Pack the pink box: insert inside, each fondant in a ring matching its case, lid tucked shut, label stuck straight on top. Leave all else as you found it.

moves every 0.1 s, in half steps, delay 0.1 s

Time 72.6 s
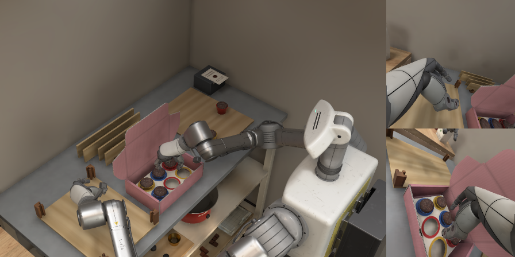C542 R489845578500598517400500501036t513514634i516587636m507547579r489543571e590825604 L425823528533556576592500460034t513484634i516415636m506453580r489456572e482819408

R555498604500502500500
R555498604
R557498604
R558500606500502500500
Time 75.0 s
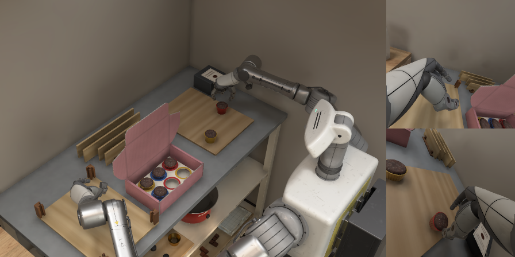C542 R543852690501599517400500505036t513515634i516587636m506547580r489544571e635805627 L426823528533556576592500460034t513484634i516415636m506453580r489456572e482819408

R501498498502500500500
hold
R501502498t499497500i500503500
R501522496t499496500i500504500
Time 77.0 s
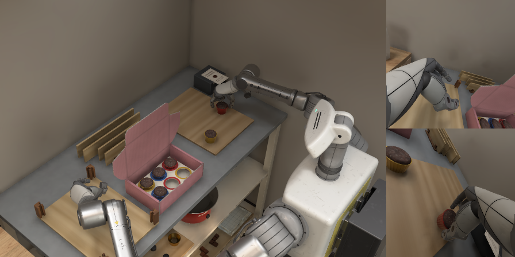C542 R542862689501598517400500505039t512512634i516588636m506547580r489544571e634809625 L426823528533556576592500460034t513484634i516415636m506453580r489456572e482819408

Rt501509500i500489500
Rt501508500i500490500
Rt499497500i500498500
Rt499501499i501495499m500500498r500500498
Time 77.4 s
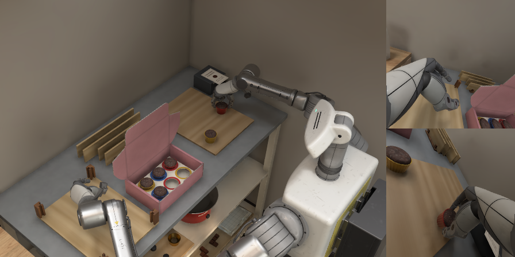C542 R542862689501598517400500505032t513516635i516582636m506547580r489544571e634809625 L426823528533556576592500460034t513484634i516415636m506453580r489456572e482819408

Rt500502499i501496499m501500497r500500497
R501484498t501507499i501494499m501500496r500500497
R501460498m500500497r500500497
R498434490m500500497r500500497
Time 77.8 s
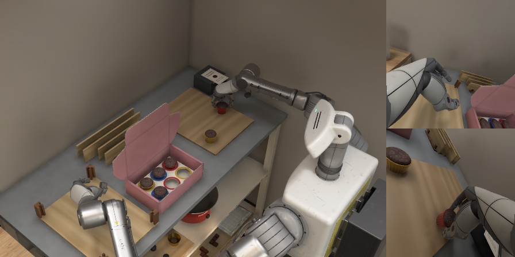C542 R542859689501598517400500505032t513516634i517581635m507547576r489544568e635808626 L425823528533556576592500460034t513484634i516415636m506453580r489456572e482819408

R493414477t500505500m500501497r500501497e507464513
R480420451500498500500e509470510
R467444421500496500500
R458474399498494500500
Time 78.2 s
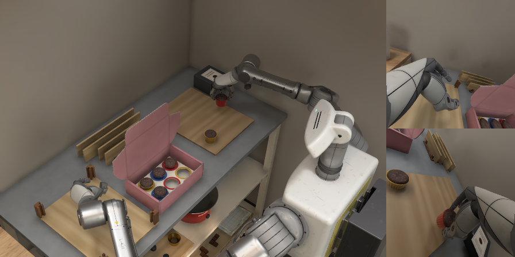C542 R538845680501598518400500504032t513516634i517581635m507548573r489545565e638803628 L426823528533556576592500460034t513484634i516415636m506453580r489456572e482819408

R456486393498494500500
R454490392498494500500
R453492390500494500500
R453492390500494500500
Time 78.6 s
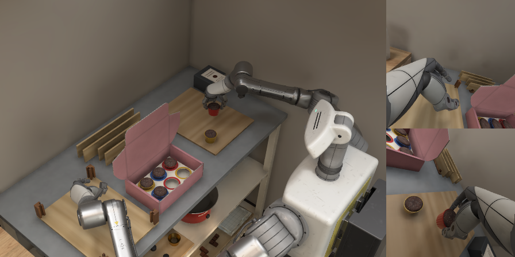C542 R529843658500598518400500500032t513516634i517581635m507548573r489545565e637807626 L426823528533556576592500460034t513484634i516415636m506453580r489456572e482819408

R456490391
R454490392498494500500
R454490392498494500500
R454492392498494500500
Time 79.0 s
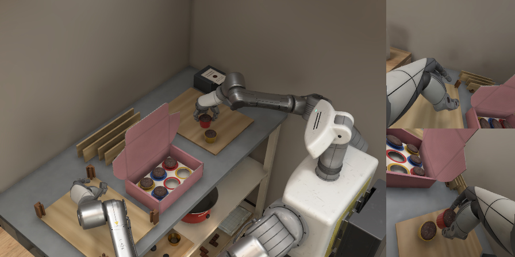C542 R519841636499598518400500497032t513516634i517581635m507548573r489545565e630811625 L425823528533556576592500460034t513484634i516415636m506453580r489456572e482819408

R454492392500496500500
R454494392500494500500
R452494392
R452496394498496500500
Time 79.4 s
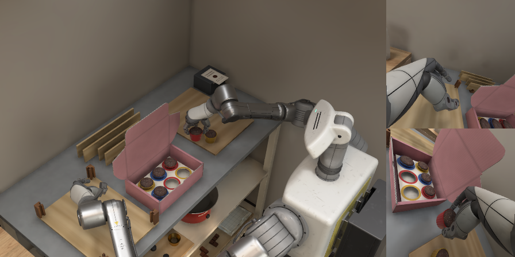C542 R509841614499598518400500494032t513516634i517581635m507548573r489545565e618816621 L425823528533556576592500460034t513484634i516415636m506453580r489456572e482819408

R450496393498496500500
R452498394500494500500
R452496394
R452498394500496502500t502506499i500495499
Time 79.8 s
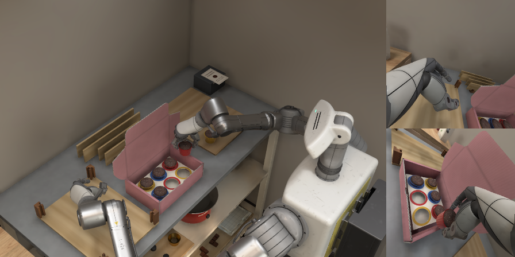C542 R499840592499598518400500491032t513516634i517581635m507548573r489545565e602819615 L425823528533556576592500460034t513484634i516415636m506453580r489456572e482819408

R452500394499496502500
R460518409498496500500t502505500
R472546435
R487560464500498500500
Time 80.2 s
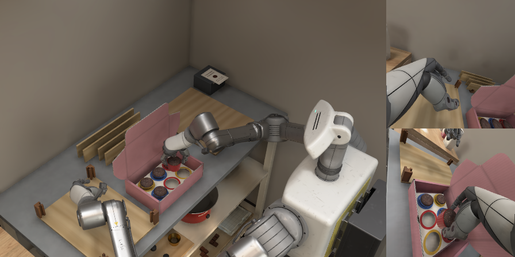C542 R490845574498599517401500488032t513516634i516581635m507548573r489545565e590824606 L425823528533556576592500460034t513484634i516415636m506453580r489456572e482819408

R497554486t502506500
R501534498t502506500
Rt502505500
Rt502505500
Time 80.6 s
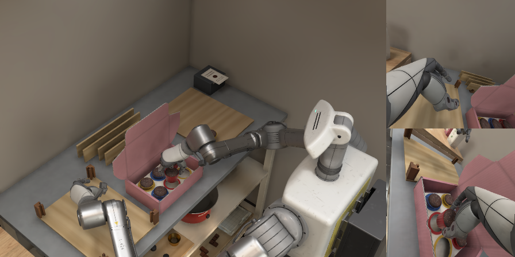C542 R489853572498599517401500488032t513516634i516581635m507548573r489545565e591828603 L425823528533556576592500460034t513484634i516415636m506453580r489456572e482819408

Rt502505500
Rt502505500
Rt502505499i500495500
Rt502505499
R505498503t502505499
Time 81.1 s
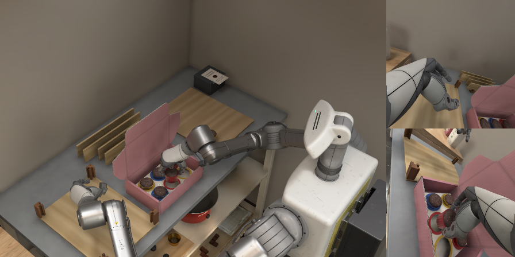C542 R489853572498599517401500488032t513516634i516581635m507548573r489545565e591828603 L425823528533556576592500460034t513484634i516415636m506453580r489456572e482819408

Rt502505499
Rt502505500
Rt502505500
Rt502505500
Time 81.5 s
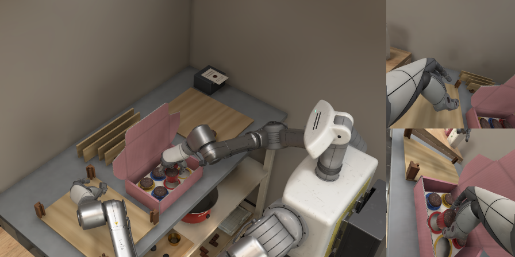C542 R489853572498599517401500488032t513516634i516581636m507548573r489545565e591828604 L425823528533556576592500460034t513484634i516415636m506453580r489456572e482819408

R504500499t502505500
R505512495t502505500
R506526490t502505500
R506536492t502505500
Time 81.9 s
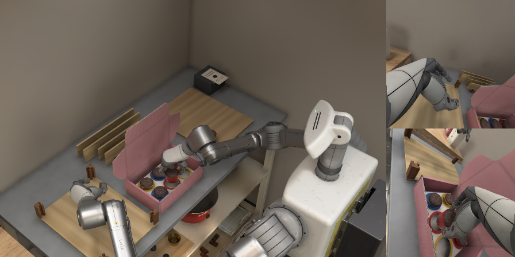C542 R489855572498599517401500488032t513516634i516581636m507548573r489545565e592829603 L425823528533556576592500460034t513484634i516415636m506453580r489456572e482819408

R505538497t502505500
R504534501t502505500
R502526501t502505499
R502514500t502505499
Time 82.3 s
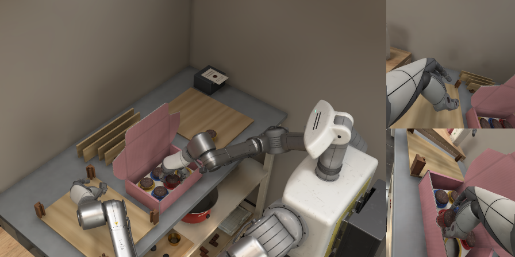C542 R490862571498599517401500488032t513516634i516581636m507548573r489545565e594833601 L425823528533556576592500460034t513484634i516415636m506453580r489456572e482819408

Rt502505499
Rt502505500
Rt502505500
Rt502504500i501496499
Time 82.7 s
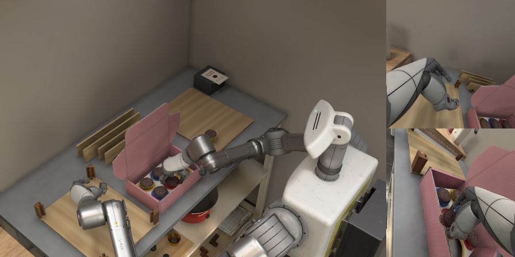C542 R490864571498599517401500488032t513516634i516581636m507548573r489545565e594833601 L425823528533556576592500460034t513484634i516415636m506453580r489456572e482819408

R504498501t500501500i500499500
R504500501t500499500i500501500
hold
R502496500t500499500i500501500
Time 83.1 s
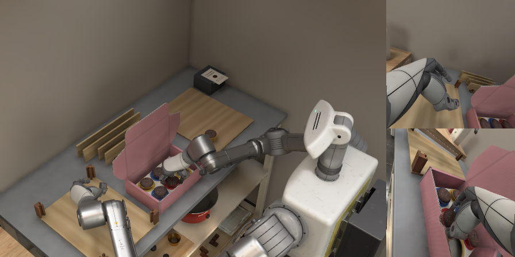C542 R490864571498599517401500488033t513515634i516582636m507548573r489545565e595833601 L425823528533556576592500460034t513484634i516415636m506453580r489456572e482819408

R502478500t500499500
R502452501t499497500i500503500
R506426507i500503500
R512414516i500504500m500500503r500499503e488454529
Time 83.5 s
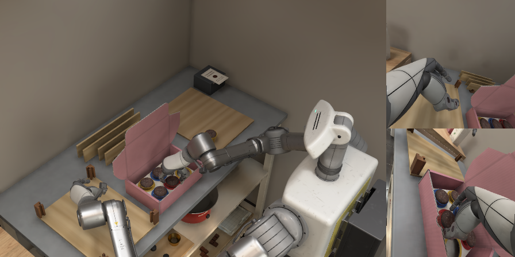C542 R490858571498599517401500488036t513514634i516584636m507548573r489545565e593830603 L425823528533556576592500460034t513484634i516415636m506453580r489456572e482819408

R527428543t500501500m500499505r500499504
R544456572m500499506r500499505
R555482592t500502500
R556494598m500500503r500500502
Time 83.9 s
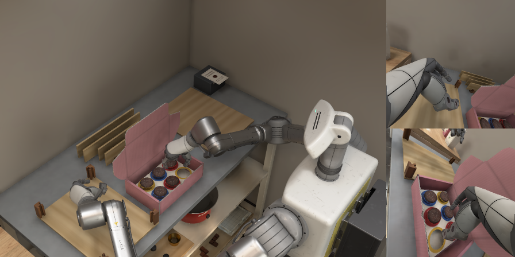C542 R496846581498598517401500488037t513514634i516587636m507547578r489543569e600823611 L425823528533556576592500460034t513484634i516415636m506453580r489456572e482819408

R556500596
R556504596r500500501
R556502596
R556502598
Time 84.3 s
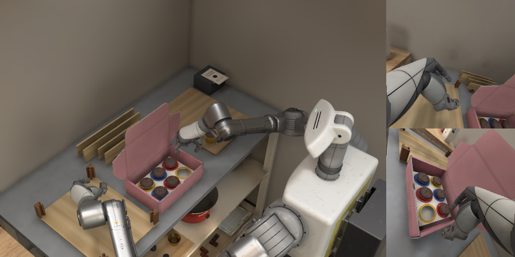C542 R506846601498599517401500488037t513514634i516588636m507547580r489543571e616820619 L425823528533556576592500460034t513484634i516415636m506453580r489456572e482819408

R556502596
R556502596
R556502596
R553502594
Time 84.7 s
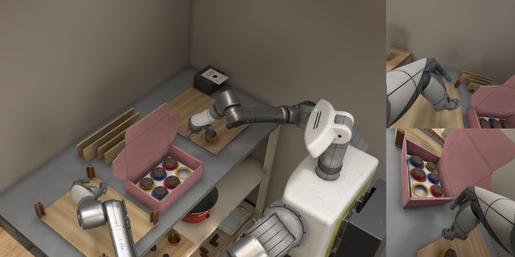C542 R517847621498599517401500488037t513514634i516588636m507547580r489543571e631814623 L425823528533556576592500460034t513484634i516415636m506453580r489456572e482819408

R549508585
R544514572
R532520550
R521522528
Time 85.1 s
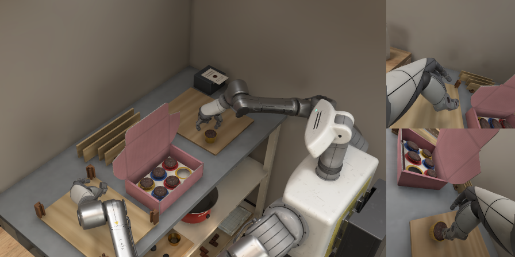C542 R527849638498599517401500488037t513514634i516588636m507547580r489543571e639811625 L425823528533556576592500460034t513484634i516415636m506453580r489456572e482819408

R511514510
hold
hold
hold
